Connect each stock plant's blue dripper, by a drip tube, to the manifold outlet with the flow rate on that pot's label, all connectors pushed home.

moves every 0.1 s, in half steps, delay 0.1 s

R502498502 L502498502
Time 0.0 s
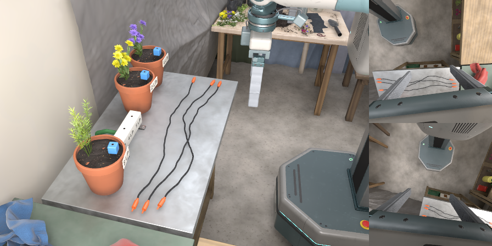C540 R593640568500600500482500402128e586585651 L544641451500600500482500402128e616565407

B502504503
B507514512
B513528523
B519540533
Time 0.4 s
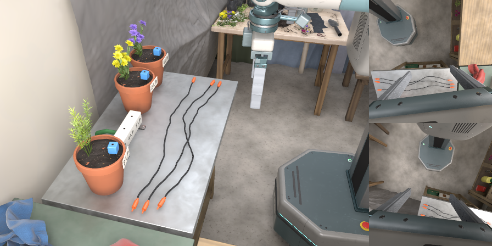C540 R591640564500600499484499401128e582585647 L544640446500600499485500401128e617565404

B522548539
B523552542
B522550541
L509492505 B519543536
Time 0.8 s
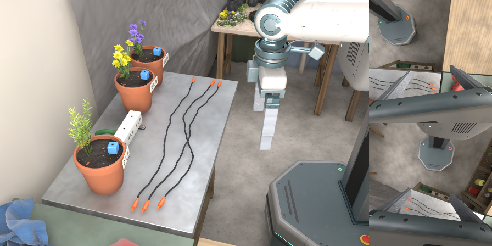C540 R575640531501600500496500400128e559585617 L543642409501600500497501400128e621565380

B515532527
B509520517
hold
hold
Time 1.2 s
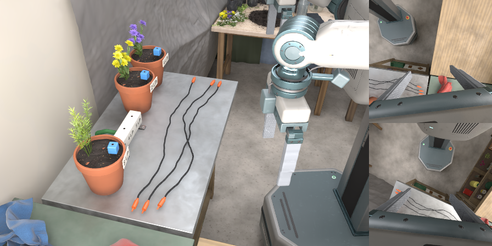C540 R569640512500600501504501400128e544585594 L546641388500600501504501400128e626564362

hold
hold
hold
hold
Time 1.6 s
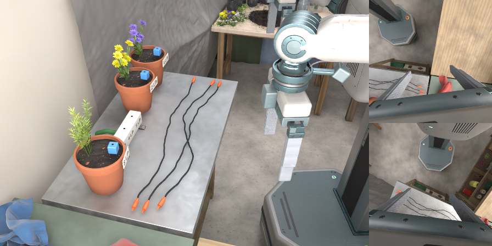C540 R569640514500600500503500400128e544585593 L546641390500600500504500400128e626564362

hold
hold
hold
hold
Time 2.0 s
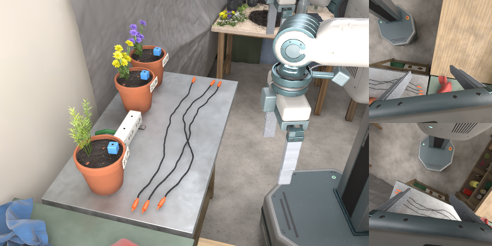C540 R569640513500600500503500400128e544585593 L546641389500600500504500400128e626565361

hold
hold
hold
L500498500500500502500
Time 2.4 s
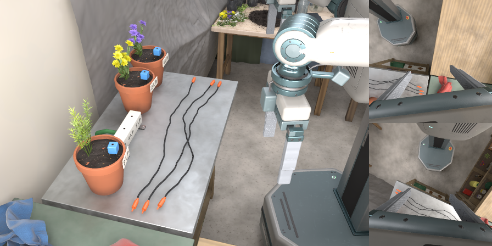C540 R569640513500600500503500400128e544585593 L546641389500600500504500400128e626565361

L496502496500498504500
L491506491501496508500
L488510485501494510500
L484512480501492514500
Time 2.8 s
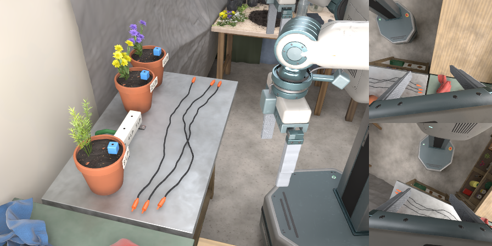C540 R569640513500600500503500400128e544585593 L545642387497600501505501400128e627566361

L479516476502492516500e514520484
L475518472504492520500e516524482
L469522469504490522500e518530480
L464524466504488524500e520538476
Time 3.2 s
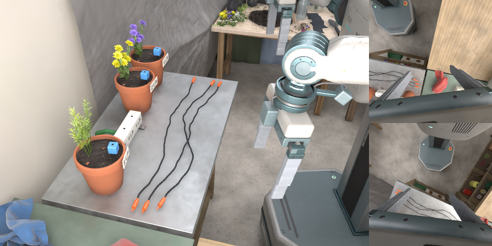C540 R569640513500600500503500400128e544585593 L540646383487599503510504401128e630570357

L462526464505488528500e521546472
L458526462505488530500e525550469
L456530464507488531500e525556469
L452532467508488533500e523564469
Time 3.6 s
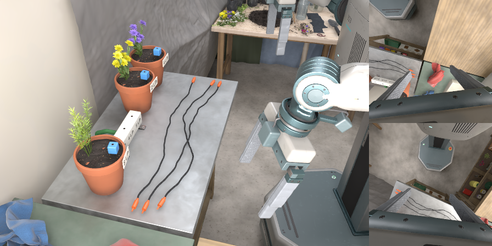C540 R569640513500600500503500400128e544585593 L533651375470595505517510402128e635578352

L447534471510490537500e525572469
L443532476510490539500e521576472
L442532482512492539500e517582472
L441530492514494541500e513588474
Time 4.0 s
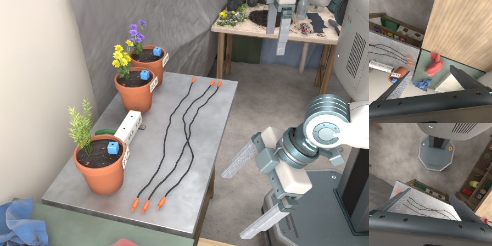C540 R569640513500600500503500400128e544585593 L522658370449586508520521404128e639590347

L438528504516496543500e508592477
L438526519517498545500e506600479
L437520535519502546500e496604484
L437514555521506548500e495616486
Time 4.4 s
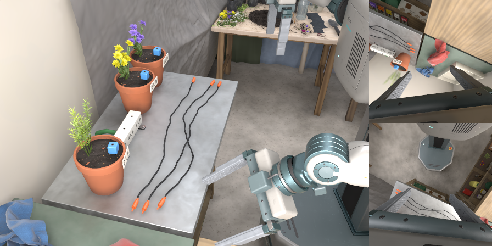C540 R569640513500600500503500400128e544585593 L510663371428568515514535408128e642607342

L439508573523510548500
L441498595525514550500
L450490616527518549500e466620506
L460478639529524551500e459618512
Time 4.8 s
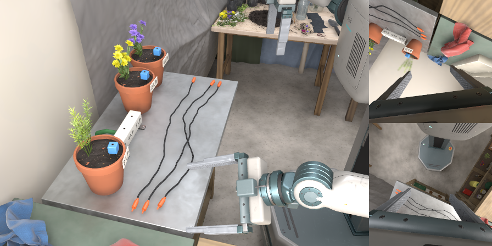C540 R569640513500600500503500400128e544585593 L499665385413540529495551414128e639627341

L475464662532530553500e450614519
L491452680532536553500
L507436684520540560500
L512422656491536571500
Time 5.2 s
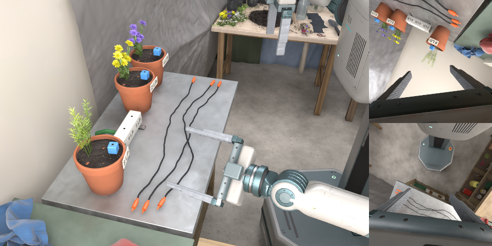C540 R569640513500600500503500400128e544585593 L494658414414503550461559429128e631648344

L512418611460526581500
L510420577437514589500
L513430565427508594500
L517442565425506594500
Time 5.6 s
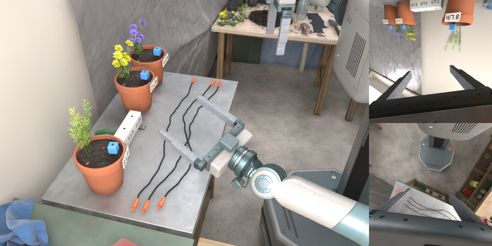C540 R569640513500600500503500400128e544585593 L495644434429477566431511429128e620658349

L521454568427506594500
L524466572427506594500e445488514
L526482574428508596500e445484514
L528494574428510596500e443480516
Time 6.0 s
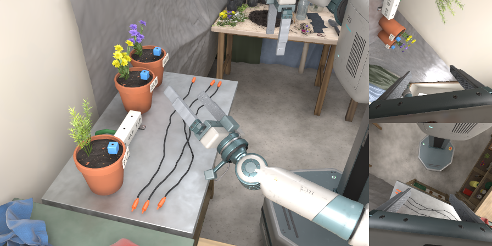C540 R569640513500600500503500400128e544585593 L499637447447474581444439444128e610657351

L525508568429512594500e445478516
L523522562429514592500e447474516
L518534554429516590500e449472515
L513544545429518588500e450470517
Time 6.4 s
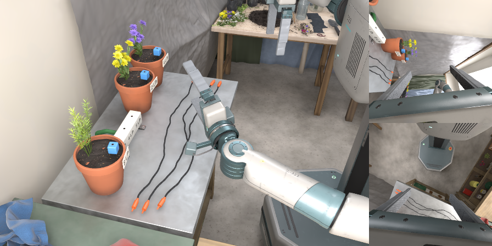C540 R569640513500600500503500400128e544585593 L503639459467488593492402484128e601653354

L508554539431522586500e448470520
L506564538430528582500e446468522
L508574541430536578500e437464529
L508582541429542574500e429458536
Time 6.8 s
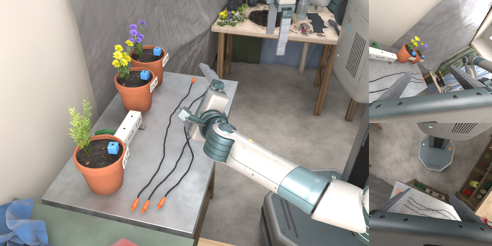C540 R569640513500600500503500400128e544585593 L504649466481516597546414523128e592648357

L504584534431546570500e428454540
L498584518430548564500e432454541
L494588501429548556500e438452541
L496596484428548546500e440448542
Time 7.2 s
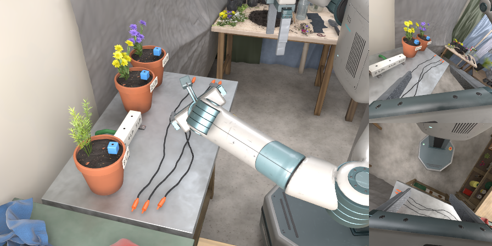C540 R569640513500600500503500400128e544585593 L505665471493551586584457533128e580640363

L498602464425548536500e442446544
L498596444424546528500e448448544
L492584426426542524500e454446541
L485566415428540520500e460446540
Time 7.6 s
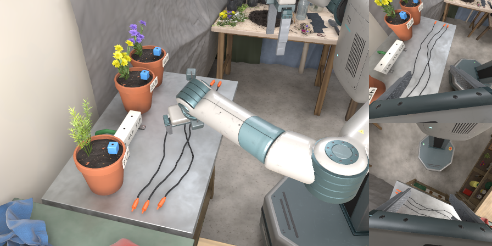C540 R569640513500600500503500400128e544585593 L504684464499583555598490516128e570631370

L480548408429536517500e458446545
L474526404431534515500e464448542
L472508402435530513500e472450537
L472496404439526510500e474452537
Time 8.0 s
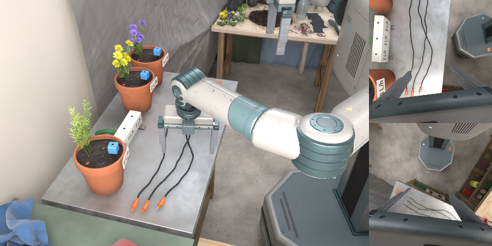C540 R569640513500600500503500400128e544585593 L499692446497599515600504494128e564621377

L472484408443522510500e477454535
L471474417449518509500e479460532
L474468422452516507500e485464528
L477466432458514506500e485468528
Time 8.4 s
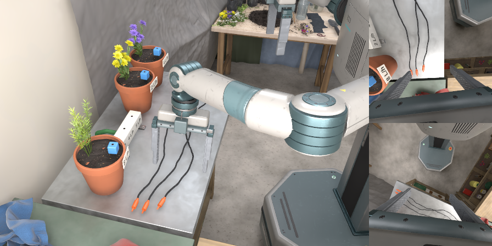C540 R569640513500600500503500400128e544585593 L494690429491598481597505478128e560612382

L480464442462512504500
L483464450468508503500
L486466459474506503500
L489472469480504504500
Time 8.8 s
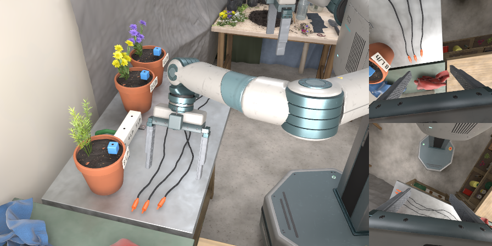C540 R569640513500600500503500400128e544585593 L490684419487591461596501471128e559606386

L494478479484504504500
L497486488490502501500
L499492494
L502496498498500500500
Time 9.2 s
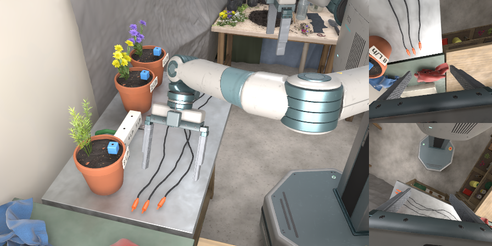C540 R569640513500600500503500400128e544585593 L488681415484587453595500469128e558604387

hold
hold
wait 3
L502496504
hold
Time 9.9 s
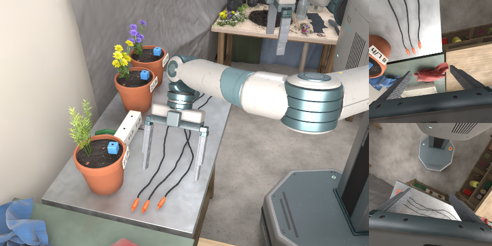C540 R569640513500600500503500400128e544585593 L488680414484587453595500468128e558604387

hold
hold
R495510515502510502491 L500500504500502500491
R487522528507522505482 L494502505500504500482
R480532540509530507500 L490506505
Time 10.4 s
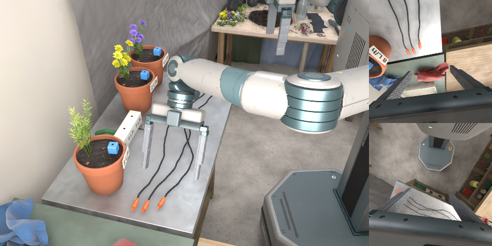C540 R569640514500600501502501400126e544585593 L488680415484587453595500468125e558604388

R477536545509532507491 L488508505500504500491
R473540549509536507500 L488510505500504500500
R471542551511538509491 L488510505500506500491
R470546555513542509500 L486512505500506500500
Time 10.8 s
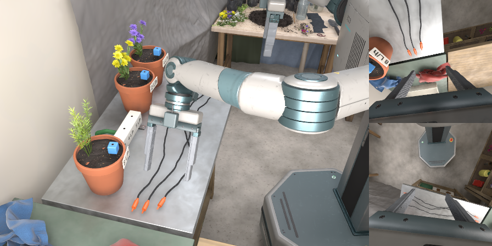C540 R564647521497600507482506402101e545586598 L486682415483587453594500466101e557605389

R470548557513542509491e505514530 L486512505500506502491
R468550560513542509500e505516532 L485514506500506502500
R468552562513542511491 L485512508500506500491
R468554562513542511500 L483514508500506500500
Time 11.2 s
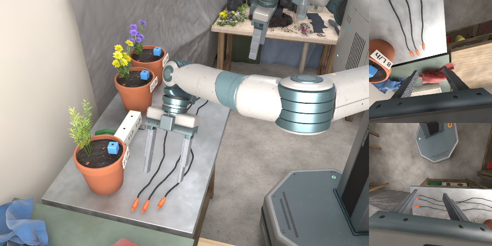C540 R558656532494599516456512411083e546589604 L483685416481587454593500462083e556606390

R466554564511542511492 L483514506500506500492
R466554564511542511500 L485516506498506500500
R466556564513542509491 L485516506500506500491
R468556564513542509500 L485518508500506502500
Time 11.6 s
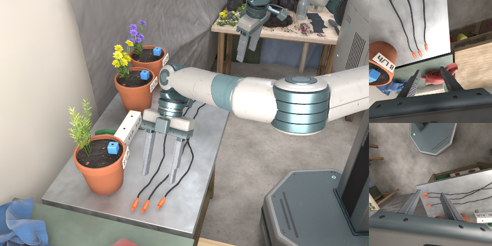C540 R552666543494597525433515427066e546594610 L479688417480587454591500459066e554608392

R468558562513542511491e503532526 L483518506500506502491
R470558559513542511500 L485518506500506500500
R470558559513542511491 L485518506500506500491
R470556557511542511500 L485520506500506500500
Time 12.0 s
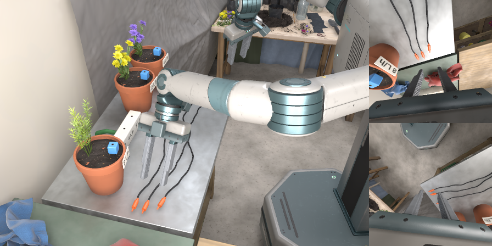C540 R545677554497594534415516450048e547600615 L476692418478587455590500455048e553611393

R472556557511542511491e504522516 L485522506500508502491
R474556555511542511500e501522510 L486522505500506502500
R475556551513542509500e499524510 L488522505500506500500
R479554546513542509500 L488524505500506500500
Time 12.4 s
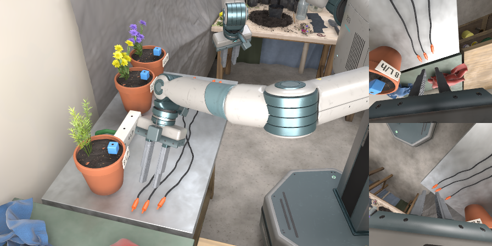C540 R540688565502591542404513476030e548605618 L473696419476587456588500452030e552613395

R478554544513542511500 L488528505500506500500
R482552538511542511500 L488528503500506500500
R485550534511542511500 L490528503500506500500
R489548527511538509500 L494532503500506500500
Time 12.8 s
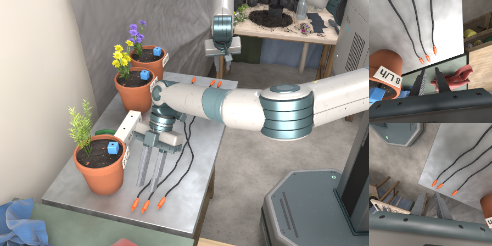C540 R536699573509587548400508504030e547611619 L470701420475587457586500449030e550617396

R494546523511534507500 L496534502500506502500
R497544512509530507500 L498536500
R501540506509528507500 L500536500500504502500
R502526502505518506500 L502524500
